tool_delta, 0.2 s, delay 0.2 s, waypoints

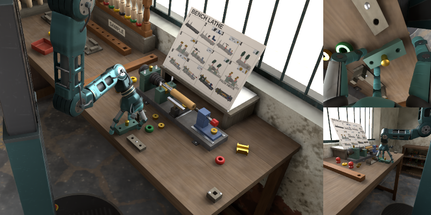R -54 1073 1182, -1 100 -1, -93 0 38, 95, tips 0 -37 152, 81 47 148, -32 19 152. Base. Camera 1093, 5 64 77, 100 -7 0

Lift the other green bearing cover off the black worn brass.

R492501454500500500499t500499500i500500500m499500500 B500500500
